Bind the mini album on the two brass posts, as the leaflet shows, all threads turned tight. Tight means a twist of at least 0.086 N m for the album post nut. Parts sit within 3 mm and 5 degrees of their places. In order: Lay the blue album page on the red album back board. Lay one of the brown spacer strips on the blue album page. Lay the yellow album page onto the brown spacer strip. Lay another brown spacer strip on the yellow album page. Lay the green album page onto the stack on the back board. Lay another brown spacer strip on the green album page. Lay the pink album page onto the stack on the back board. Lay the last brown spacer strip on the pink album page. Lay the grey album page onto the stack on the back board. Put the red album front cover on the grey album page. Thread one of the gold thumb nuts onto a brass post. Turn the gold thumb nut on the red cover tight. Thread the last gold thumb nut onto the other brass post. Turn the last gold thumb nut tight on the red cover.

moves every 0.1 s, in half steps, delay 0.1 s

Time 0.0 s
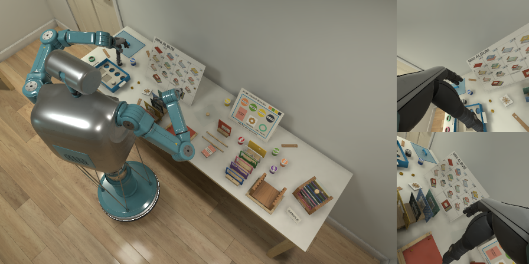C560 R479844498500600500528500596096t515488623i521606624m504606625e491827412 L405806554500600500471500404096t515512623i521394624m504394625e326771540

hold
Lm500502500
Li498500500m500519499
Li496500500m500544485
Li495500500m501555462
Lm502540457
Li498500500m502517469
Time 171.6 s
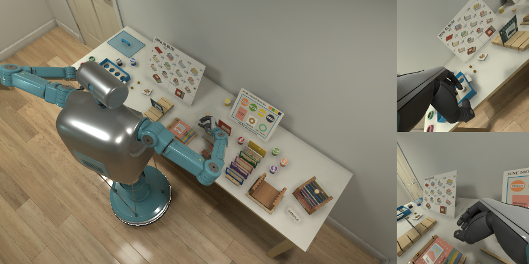C560 R513872480425557534542501591012t515533625i521560626m505560625e520816379 L354865542500600500432500427016t517475606i517431608m507456574e281782494

R443516500498492505500e474540491
R429516501499492507500e466550492
R420516504502492508500e457560492
R411514509501492506500e449566495
R409510515500492504500e442570499
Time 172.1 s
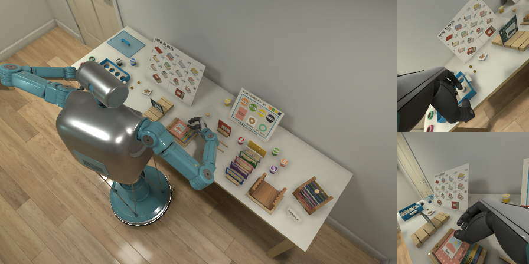C560 R493876481420552529535502594012t515533625i521560626m505560625e510830377 L354865541500600500432500427016t517475606i517431608m507456574e281782494

R411504521502496503500e433570504
R416500527503500501500e426568507
R425494531502504499500e420566513
R436486537503510498500e418560517
R449480540502516496500e417554520
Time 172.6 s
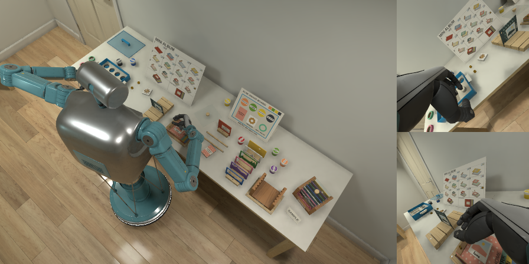C560 R472875488420551531537501593012t515533625i521560626m505560625e490848379 L354865542500600500432500427016t517475606i517431608m507456574e281782494

R462474542502520496500e417546524
R475470542503522498500e421540527
R487468537503524498500e428532527
R495470532502524499500e434524526
R500472525502524499500e444518523
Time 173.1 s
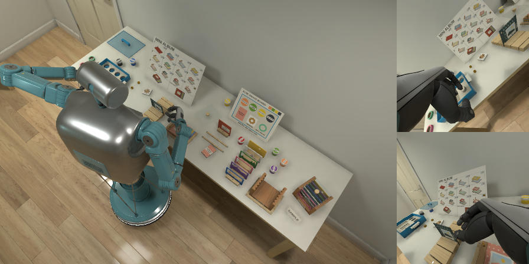C560 R466867499429551548555498584012t515533625i521560626m505560625e470858386 L354865542500600500432500427016t517475606i517431608m507456574e281782494

R505476520503520501500e455512518
R505482513501516502500e467508514
R505486509500510500500
hold
hold
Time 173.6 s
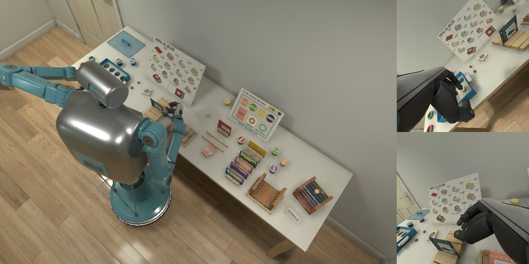C560 R467863503435550557565498576012t515533625i521560626m505560625e463860390 L354865542500600500432500427016t517475606i517431608m507456574e281782494

R492516507e507498496
R485530513t500497500i500503500m500503500e511498496
R479540516e506500499
R479542516e505500502
R479544519503500501500e509502504
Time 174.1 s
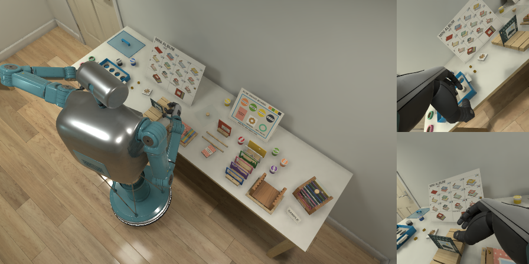C560 R463870506435550557565498576017t514531625i521563626m505563625e464860390 L354865542500600500432500427016t517475606i517431608m507456574e281782494

R480542518e502502508
R483538514e494504510
R486528512e492504509
R491516508e494502506
Re498500501
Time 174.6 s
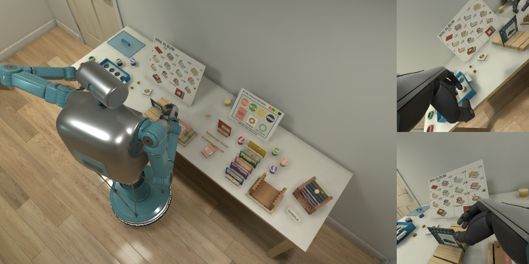C560 R459879510435549557565497576018t514530625i521563626m505563625e464860392 L354865542500600500432500427016t517475606i517431608m507456574e281782494

hold
hold
R491508508e503502505
R481516515497500499500e505504513
R479518519e505504518
R479518519e505504518
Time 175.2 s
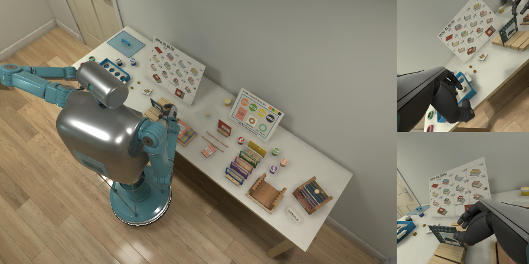C560 R457881512435550557565498576018t514530625i521563626m505563625e465861394 L354865542500600500432500427016t517475606i517431608m507456574e281782494

R479516519e503504517
R482512517e499504514
R489508509e498502508
Re499502503
hold
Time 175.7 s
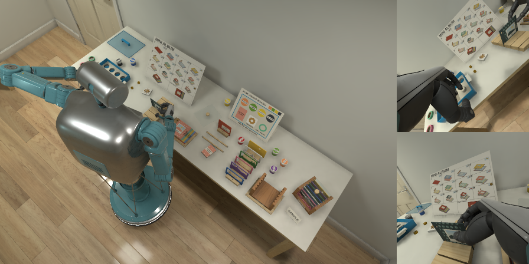C560 R452884515435550557565498576018t514530625i521563626m505563625e465862397 L354865542500600500432500427016t517475606i517431608m507456574e281782494

hold
Rt501505500i500496500m500497500
Rt501507500i500494500m500495500
Ri500494500m500495500
Rt500506500i500494500m500495500
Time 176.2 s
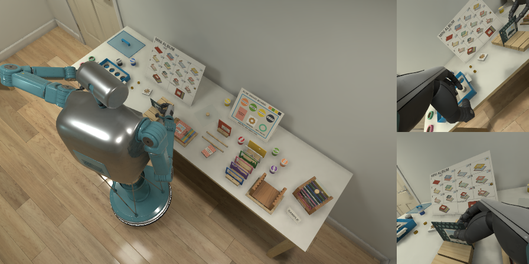C560 R453884515435550557565498576008t515536625i521558626m505559625e465862397 L354865542500600500432500427016t517475606i517431608m507456574e281782494

Rt500505500i500494500m500495500
Rt500505500i500494500m500495500
R500496500t500504500m500495500
R501482502t500506498i499495498m500499499e507498501
R501466502t501514494i499491495m500497497e513498499
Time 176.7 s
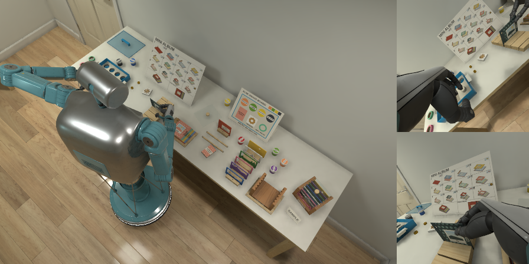C560 R453883516435550557565498576000t515540625i521553626m505554626e465862397 L354865542500600500432500427016t517475606i517431608m507456574e281782494

R503446498t502522490i499486493m500495496e512500500
R505432497t503522491m500494497e504502502
R509420495i498486494e501502506
R509412495e504502511
R510414494t502520491e508502518
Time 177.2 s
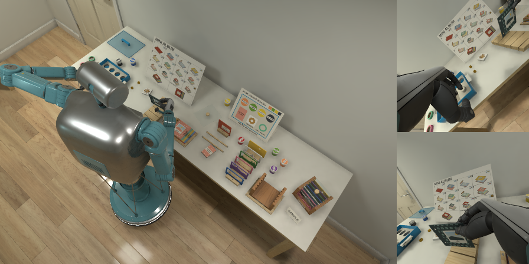C560 R454864515435550557565498576000t515542624i522553625m504555625e467862398 L354865542500600500432500427016t517475606i517431608m507456574e281782494

R509422495e510504522
R507442496e509504520
R505460497e509502516
R502480499e504500507
Re501500502
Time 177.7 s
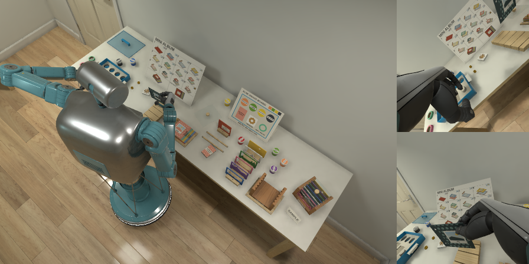C560 R456850514435550557565498576000t515542624i521553625m504555625e469862403 L354865542500600500432500427016t517475606i517431608m507456574e281782494

R500500500
hold
B501499499
B505495489
B511489475
B514485468
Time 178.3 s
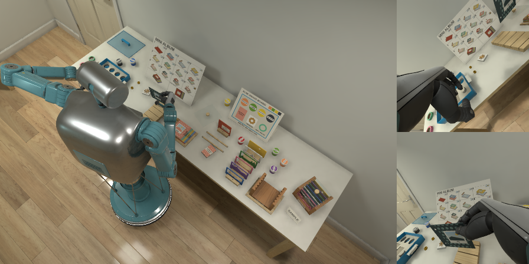C560 R459850513436551558567497575000t515542624i521553625m504555625e471862402 L358865543500600500430500428016t517475606i517431608m507456574e286782499

B512487473
B506494487
hold
hold
hold
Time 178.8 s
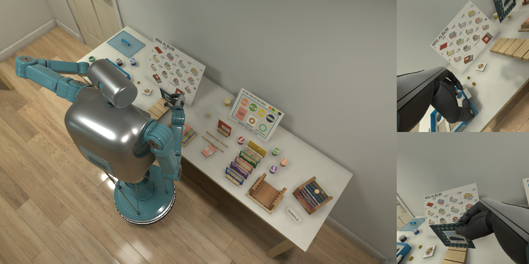C560 R470850511440550562571498570000t515542624i521553625m504555625e474862400 L371865547500600500426500433016t517475606i517431608m507456574e294782506

hold
hold
Rt504520492
hold
hold
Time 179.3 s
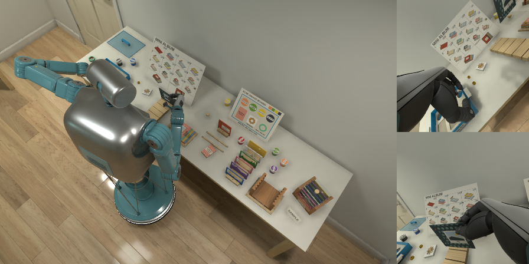C560 R470850511440550562571498570000t515542624i521553625m504554625e474862400 L371865547500600500426500433016t517475606i517431608m507456574e294782506

R505502497494500506500
R509502492486500512500
R515502489479500519500
R518504487474500524500
R520506486473500525500
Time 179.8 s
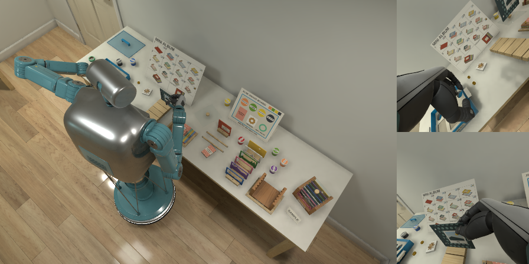C560 R472851509435551556570513570000t515542624i521553625m504554625e478862403 L371865547500600500426500433016t517475606i517431608m507456574e294782506

R520506486471500526500
R520506486471500526500
R520506486471500526500
R519506485471500526500
R519506485471500526500
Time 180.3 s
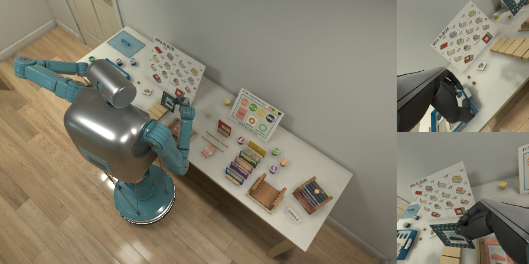C560 R477852505423547544563547562000t515542624i521553626m504554625e486861410 L371865547500600500426500433016t517475606i517431608m507456574e294782506

R519506485471500526500
R520508486471500526500
R520512486470500524500e541484511
R521516484469502522500e559476494
R521526481469502522500e565472484
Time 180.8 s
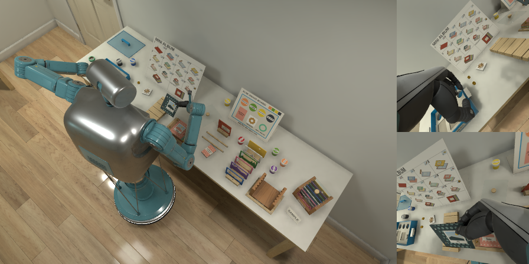C560 R482854500413538532549575544000t515542624i521553626m504554625e496857414 L371865548500600500426500433016t517475606i517431608m507456574e294782506

R522534483468502520500e561472482
R522542483467502519500e555470483
R523548480467504519500e540476489
R525552479466504517500e529482495
R525552479466504517500e530480499
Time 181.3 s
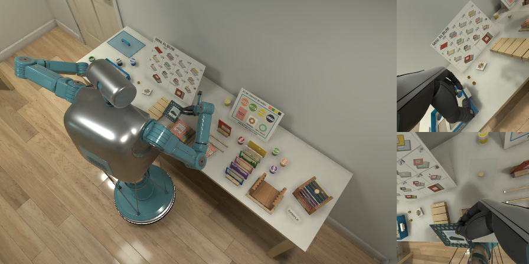C560 R488865495408529525534592518000t515542624i521553626m504554625e508851411 L371865547500600500426500433016t517475606i517431608m507456574e294782506

R523552480466504517500e529478502
R521554481467502514500e529478507
R516562484473502509500e517486509
R511568491479502500500
R504560495488500495500
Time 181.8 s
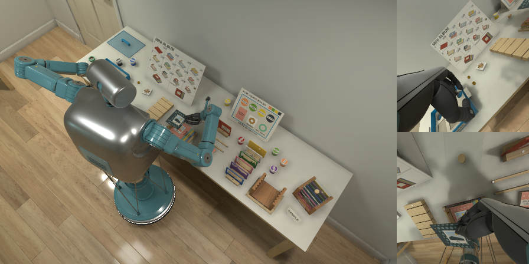C560 R493880490405524520523597489000t515542624i521553626m504554625e513847413 L371865547500600500426500433016t517475606i517431608m507456574e294782506

R499546498494500494500
R498526501
R500510500499500498500
hold
hold
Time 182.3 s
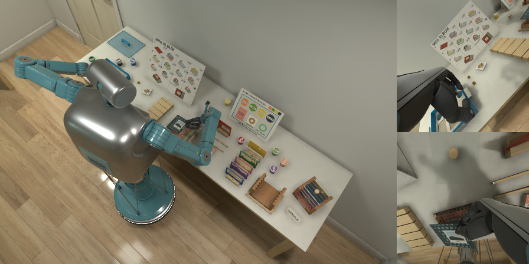C560 R493888489406528518525596485000t515542624i521553626m504554625e512848414 L371865547500600500426500433016t517475606i517431608m507456574e294782506

R500510500498500504500
R500520500496502509500
R500524500495502512500
R500522500496500509500
R500514500
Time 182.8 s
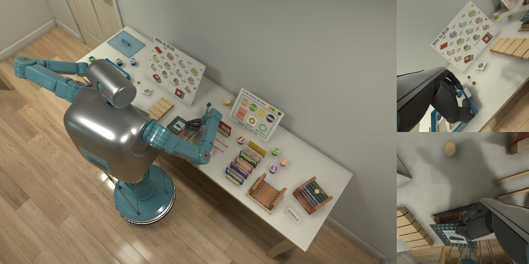C560 R493893489404522518518597482000t515542624i521553626m504554625e511848416 L371865547500600500426500433016t517475606i517431608m507456574e294782506

R501506502499500503500
R501506502
R500508500499500498500
R498506501493500492500
R498500501490500487500
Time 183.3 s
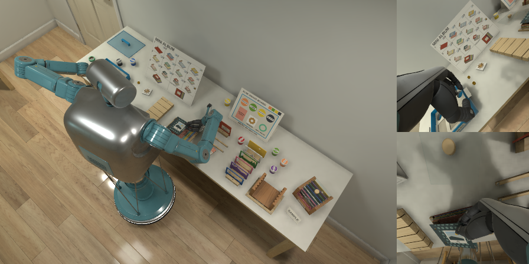C560 R493894490404523518519596480000t515542624i521553626m504554625e511848417 L371865547500600500426500433016t517475606i517431608m507456574e294782506

R498498501492500491500
hold
hold
R498502501499500498500
hold
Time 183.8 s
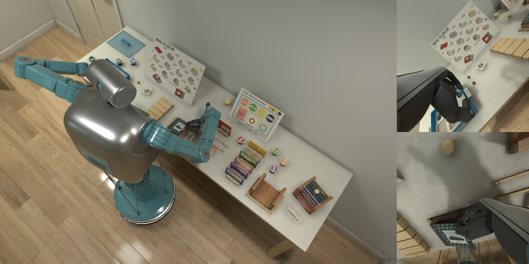C560 R493895490406528517524594476000t515542624i521553625m504554625e511848418 L371865547500600500426500433016t517475606i517431608m507456574e294782506

R499502503
hold
hold
hold
R498498501498500492500t502510496i499492497m500496498
R498498501497500486500t500501500i500499500m500499500
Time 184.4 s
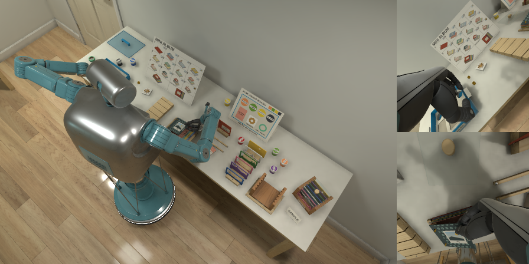C560 R493895490406529517525594476000t515542624i521553625m504554625e511848418 L371865547500600500426500433016t517475606i517431608m507456574e294782506

R499498498496500481500t500499500i500501500m500501500
R499498498495500480500t500499500i500502500m500502500
R499500498497500479500t500499500i500502500m500502500
R502500499497500479500t500498500i500503500m500503500
R502502496495500480500t500494500i500505500m500505500
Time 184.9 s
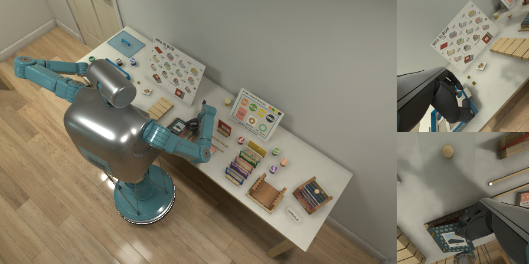C560 R493895490413546515541587473002t515539625i522556626m504557626e512848417 L371865547500600500426500433016t517475606i517431608m507456574e294782506

R504502495495500480500
R504502495497500479500
R506502494496500477500m500503501
R508502491495500480500
R510502490495500480500m500502500
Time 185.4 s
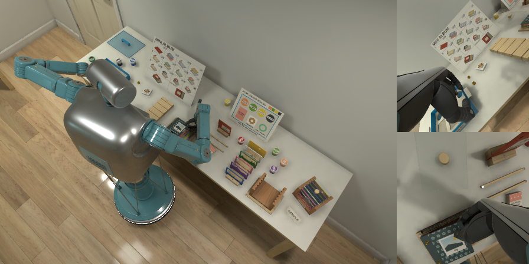C560 R495896488424563513558576470012t515534625i522560626m504562626e513847416 L371865547500600500426500433016t517475606i517431608m507456574e294782506

R518502483496500477500m500500499
R525496479496500477500m500498500
R524466477494500473500e527476491
R518434483495500471500m500498500e546458504
R510432490495498475500e547454510
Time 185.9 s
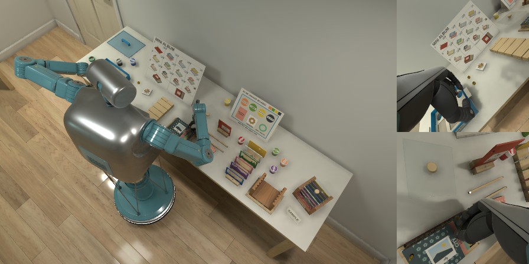C560 R501892483440579511573560467012t515534625i522560626m504561626e519842414 L371865547500600500426500433016t517475606i517431608m507456574e294782506

R507452492496500484500e535464513
R504474495498500492500e518480508
hold
hold
hold
